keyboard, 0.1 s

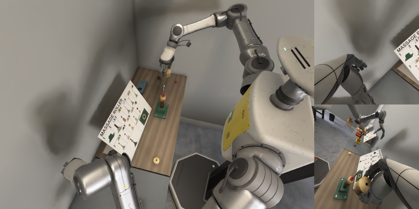R 86 653 758, 0 100 0, -54 0 -84, 41, tips 14 21 134, 25 79 135, 7 78 135, -11 47 60. L -242 641 145, 0 100 0, 92 0 -40, 104, tips 9 10 133, 25 -112 135, 7 -113 135, -11 -113 131. Base. Camera 982, 3 80 60, 100 -4 0

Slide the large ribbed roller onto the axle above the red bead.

R> a11 f1 s14 q2 x15
